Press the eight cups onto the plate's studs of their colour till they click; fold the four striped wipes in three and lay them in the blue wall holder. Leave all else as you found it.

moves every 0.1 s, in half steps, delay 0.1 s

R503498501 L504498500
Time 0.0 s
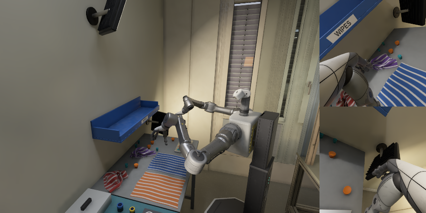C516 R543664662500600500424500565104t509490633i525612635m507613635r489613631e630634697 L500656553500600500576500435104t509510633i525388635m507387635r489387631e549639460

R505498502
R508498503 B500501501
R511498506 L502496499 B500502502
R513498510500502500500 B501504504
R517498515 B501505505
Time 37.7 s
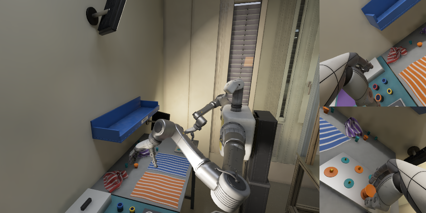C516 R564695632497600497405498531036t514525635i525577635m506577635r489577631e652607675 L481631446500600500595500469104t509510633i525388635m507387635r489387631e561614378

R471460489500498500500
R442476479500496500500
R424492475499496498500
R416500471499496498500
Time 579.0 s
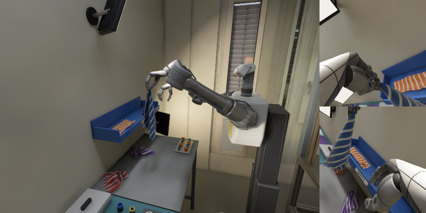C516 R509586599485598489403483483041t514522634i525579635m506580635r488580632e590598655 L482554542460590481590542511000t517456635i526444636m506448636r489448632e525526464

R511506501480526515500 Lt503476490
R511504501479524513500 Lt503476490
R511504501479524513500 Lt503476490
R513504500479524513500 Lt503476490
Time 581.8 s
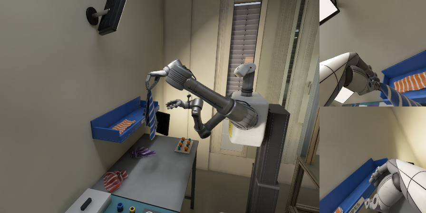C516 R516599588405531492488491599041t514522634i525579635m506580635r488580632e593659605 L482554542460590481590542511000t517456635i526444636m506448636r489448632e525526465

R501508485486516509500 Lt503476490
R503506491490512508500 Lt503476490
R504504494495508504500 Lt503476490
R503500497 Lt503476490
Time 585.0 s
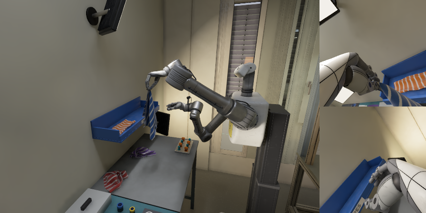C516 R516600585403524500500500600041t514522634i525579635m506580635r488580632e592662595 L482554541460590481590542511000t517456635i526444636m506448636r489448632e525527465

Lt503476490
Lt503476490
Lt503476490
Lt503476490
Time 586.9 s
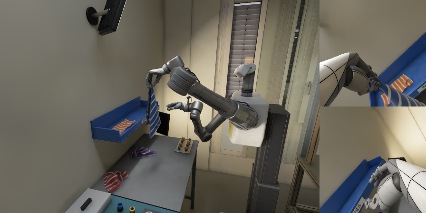C516 R516600585403524500500500600041t514522634i525579635m506580635r488580632e592662595 L484551543462593501585535461000t517456635i526444636m506447636r489448632e526529444

L509492503500534494500t503476490
R503500501 L508490504500534494500t503476490
L508492504501536496500t503476490
L507492502501536496500t503476490
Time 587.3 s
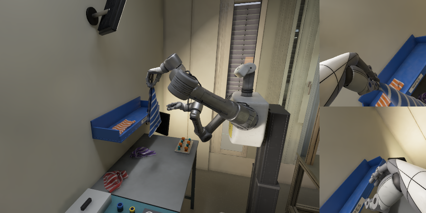C516 R516600585403524500500500600041t514522634i525579635m506580635r488580632e593662595 L485549545467594510574532441000t517456635i526444636m506447636r489448632e527532438

L507492502500536494500t503476490
L508490504500536494500t503476490e500508487
L506490504500536494500t503476490e499508490
L508492506501536496500t503476490
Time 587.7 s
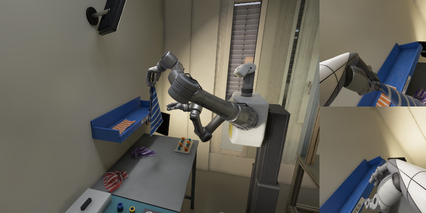C516 R516600585403524500500500600041t514522634i525579635m506580635r488580632e593662595 L486548545474595517557529423000t517456635i526444636m506447636r489448632e527534433

L508492506501534496500t503476490
L506490504501534496500t503476490
L506492504498536494500t503476490
L508492506498536494500t503476490
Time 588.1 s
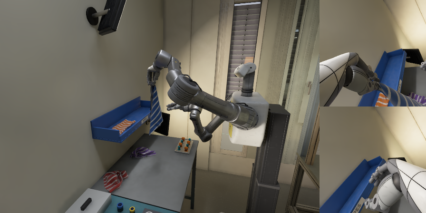C516 R516600585403524500500500600041t514522634i525579635m506580635r488580632e593662595 L488547546482596522537528411000t517456635i526444636m506447636r489448632e526537432

L508492506498536494500t503476490
L506492506500534494500t503476490
L506490506501534496500t503476490
L506492506499534496500t503476490
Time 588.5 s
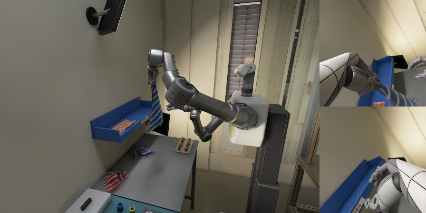C516 R516600585403524500500500600041t514522634i525579635m506580635r488580632e593662595 L489545547492596525514526405000t517456635i526444636m507447636r489448632e523540436

L508492506499532496500t503476490e485508539
L508494506499528496500t503476490
L508492504499522496500t503476490
L506494504499516496500t503476490
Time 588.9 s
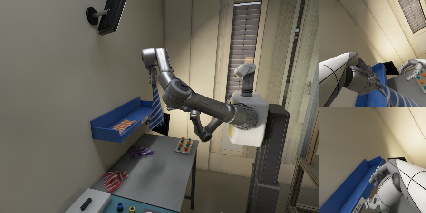C516 R516600585403524500500500600041t514522634i525579635m506580635r488580632e593662595 L490544548500597526493526404000t517456635i526444636m507447636r489448632e520542442

Lt503476490
Lt503476490
Lt503476490
Lt503476490
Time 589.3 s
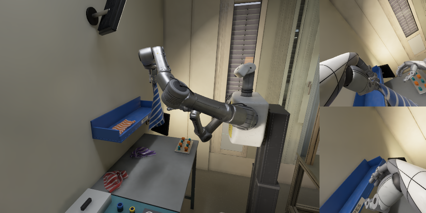C516 R516600585403524500500500600041t514522634i525579635m506580635r488580632e593662595 L490544549504597525487526404000t517456635i526444636m507447636r489448632e519543445

Lt503476490
Lt503476490
Lt503476490
L503498503t503476490
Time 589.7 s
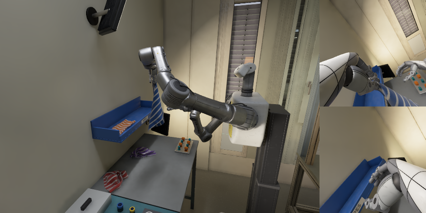C516 R516600585403524500500500600041t514522634i525579635m506580635r488580632e593662595 L490544549504597525487525404000t517455635i526444636m507447636r489448632e519542445

Lt503476490
L505498503t503476490
Lt503476490
Lt503476490
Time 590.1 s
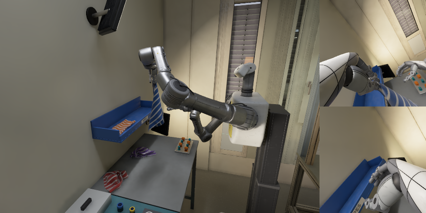C516 R516600585403524500500500600041t514522634i525579635m506580635r488580632e593662595 L490544549504597525487525404000t517455635i526444636m507447636r489448632e519542446

Lt503476490
Lt503476490
Lt503476490
Lt503476490
Lt503476490
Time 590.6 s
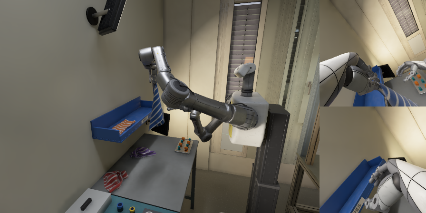C516 R516600585403524500500500600041t514522634i525579635m506580635r488580632e593662595 L490544549504597525487525404000t517455635i526444636m507447636r489448632e519542446

Lt503476490
Lt503476490
Lt503476490
Lt503476490
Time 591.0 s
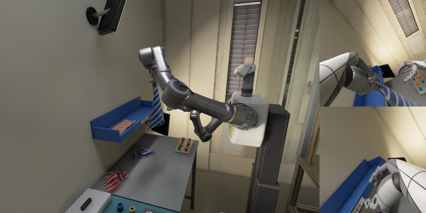C516 R516600585403524500500500600041t514522634i525579635m506580635r488580632e593662595 L490544549504597525487525404000t517455635i526444636m507447636r489448632e519542446

Lt503476490
Lt503476490
Lt503476490
Rt500502500i500499500m500498500r500498500 Lt503476490
R502496499499496503500t501504500i500496500m500495500r500496500 L502498499497506503500t503476490
R499496498499492503500t500506499i500497499m500498499 L502498499493514504500t503476490
R497496499499488503500t500501500i500499500m500499500r500499500 L500496500489520506500t503476490
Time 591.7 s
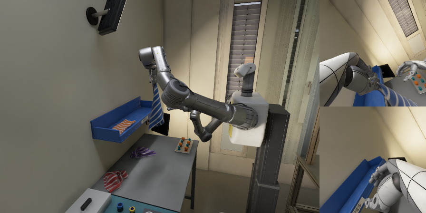C516 R516600585403524499499500600037t514524634i525578635m506577635r489578632e593662595 L490544549503597525485525404000t517455635i526444636m507447636r489448632e519542446

R497494497499486503500m501500500r500499500 L501494502486524509500t503476490
R496492495499484503500t500507499i500496500m500497500 L501494502482528510500t503476490
R496492495499484503500t500500501i501500500m500499500e507498521 L500494500482528510500t503476490
R496494495499484503500t500502500i500499500m500499500 L500494500482528510500t503476490
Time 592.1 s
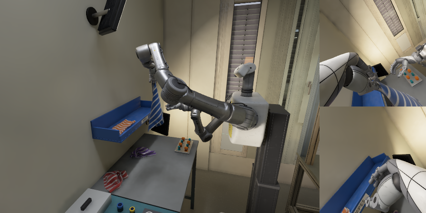C516 R514599584403522490490501599032t515527634i525575635m507576635r489576631e594663596 L489543548502599515468515406000t517455635i526444636m507447636r489448632e519540455

R496492493499484504500t499497500 L499494498483528512500t503476490
R496492493499484504500t500499500e509498527 L499494498483528512500t503477490
R496492493499482503500e508492537 L499494498482528510500t503477490
R494494496499482503500e509494535 L499496498482528510500t503477490
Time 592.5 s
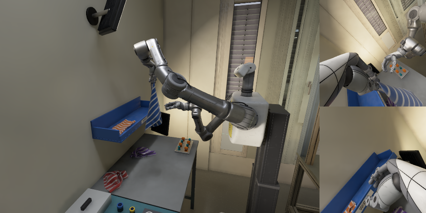C516 R512598582404520479478501598031t515527634i525575635m506575635r489575631e596662601 L488542547496600504449501414000t518455635i526444636m507447636r489448632e520536467

R494494496499484503500 L500496500482528510500t503477490
R496494493499484503500 L499496498483528512500t503477490
R496492493499484503500 L501496497483530512500t503477490e527470567
R496492493499482503500 L501498496483530512500t503477490e540452563
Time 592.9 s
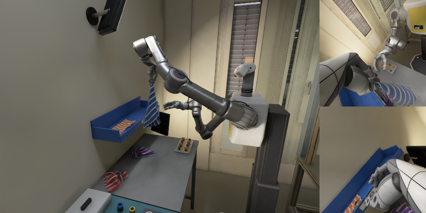C516 R511597580407518467467502594031t515527634i525574635m506575635r489575631e597662606 L486542547489599494433488426000t518455635i526444636m507447636r489448632e523532479

R495492491499482504500 L501496496483530512500t503477490e556436566
R496492493499484504500 L501494496487528513500t503477490e559440565
R496492493497484503500 L502492493494530513500t503477490e553454558
R493494492497484503500 L499494492496530514500t503477491e544470551
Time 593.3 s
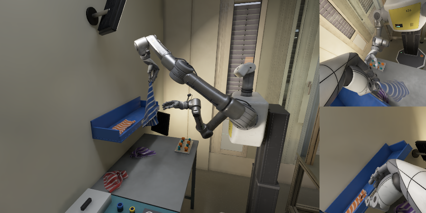C516 R509596578412516456456501590031t515527634i525574635m506575635r489575631e599661610 L485541546479597487421476444000t518455635i526444636m507447636r489448632e532521489

R492494490499484503500 L496494489496530514500t503477491e532482538
R493494492501484504500 L496496489496532514500t503477490e519490525
R493492492499484504500 L499498490496532514500t503477490e510494511
R493492492499482503500 L499498492496532514500t503477490e506498504
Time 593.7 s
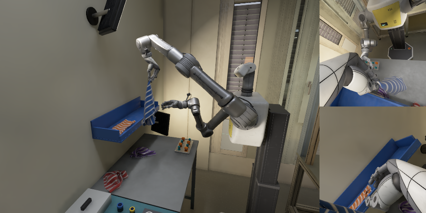C516 R508595577417514446445501584031t515527634i525574635m506575635r489575631e601660613 L483540545468594491413467463000t518455635i526444636m507447636r489448632e539514495

R493492492499482503500 L499498490497530511500t503477490e503500501
R493492492499484503500 L499498490497530511500t503477490e501498497
R493494492499484503500 L497496491496530512500t503477490e501498496
R492492490499484503500 L497496491496532514500t503477490e499496490
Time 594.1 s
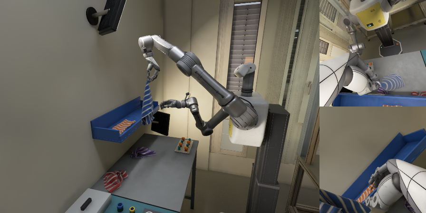C516 R506593575424512436435501576031t515527634i525574635m506575635r489575631e602659618 L482540544458591497410458484000t518455635i526444636m507447636r489448632e541512493

R493492492499484504500 L497498491496532514500t503477490e500496487
R493494492499486504500 L499498490497528511500t503477490e501496489
R496494493499488503500 L499496492497524509500t503477490
R498494494499490503500 L500496494498518507500t503477490
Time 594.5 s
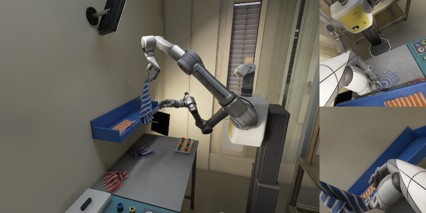C516 R504592573432510427427500569031t515527634i525574635m506575635r489575631e603657622 L480539543451587505413450505000t518455635i526444636m507447636r489448632e541510489

R499496496499492503500 L500498494497514505500t503477490
R499498496500496500500 L503498495499508504500t503477490
L503498497t503477490
Lt503477490
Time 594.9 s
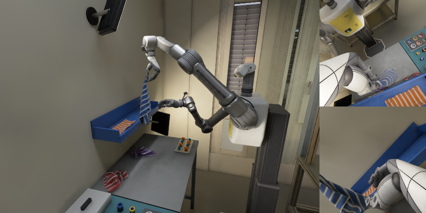C516 R503592572436508424423500564031t515527634i525574635m506575635r489575631e603656624 L479539543448585509417447515000t518455635i526444636m507447636r489448632e541509487

Lt503477490
Lt503477490
Lt503477490
L504500494t503477490
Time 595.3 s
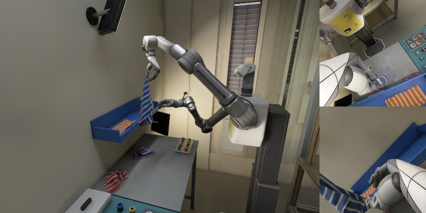C516 R503592572436509424423500564031t515527634i525574635m506575635r489575631e603656624 L479539543447585509417447515000t518455635i526444636m507447636r489448632e541509487

R503498495 L504500492t503477490
R503498495 Lt503477490
Lt503477490
Lt503477490
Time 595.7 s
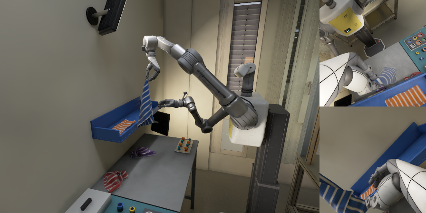C516 R503592572436509424423500564031t515527634i525574635m506575635r489575631e603656624 L479539542447585509417447515000t518455635i526444636m507447636r489448632e541509486

Lt503477490
Lt503477490
Lt503477490
Lt503477490
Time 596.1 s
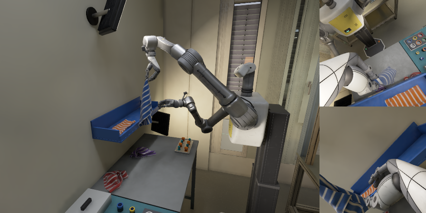C516 R503592572436509424423500564031t515527634i525574635m506575635r489575631e603656624 L479539542447585509417447515000t518455635i526444636m507447636r489448632e541509486

Lt503477490
Lt503477490
Lt503477490
Lt503477490
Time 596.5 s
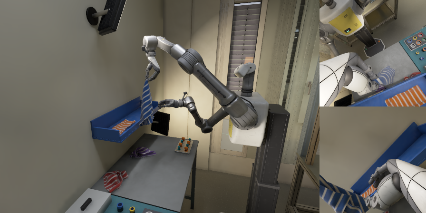C516 R503592572436509424423500564031t515527634i525574635m506575635r489575631e603656624 L479539542447585509417447515000t518455635i526444636m507447636r489448632e541509486

Lt503477490
Lt503477490
Lt503477490
Lt503477490
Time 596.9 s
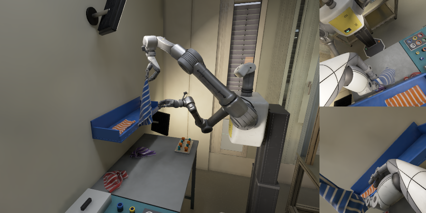C516 R503592572436509424423500564031t515527634i525574635m506575635r489575631e603656624 L479539542447585509417447515000t518455635i526444636m507447636r489448632e541509486

Lt503477490
Lt503477490
Lt503477490
Lt503477490
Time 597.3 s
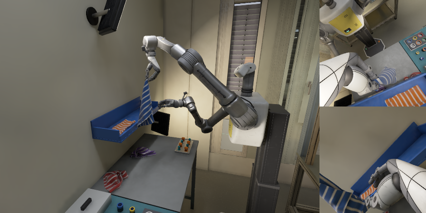C516 R503592572436509424423500564031t515527634i525574635m506575635r489575631e603656624 L479539542447585509417447515000t518455635i526444636m507447636r489448632e541509486

Lt503477490
Lt503477490
Lt503477490
Lt503477490
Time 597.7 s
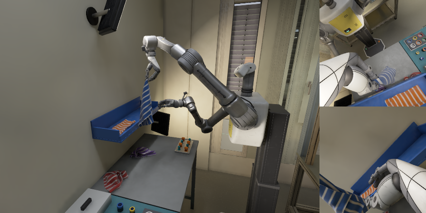C516 R503592572436509424423500564031t515527634i525574635m506575635r489575631e603656624 L479539542447585509417447515000t518455635i526444636m507447636r489448632e541509486

Lt503477490
Lt503477490
Lt503477490
Lt503477490
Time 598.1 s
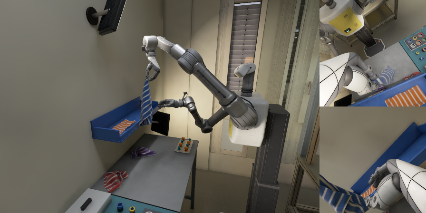C516 R503592572436509424423500564031t515527634i525574635m506575635r489575631e603656624 L479539542447585509417447515000t518455635i526444636m507447636r489448632e541509486

Lt503477490
Lt503477490
Lt503477490
Lt503477490
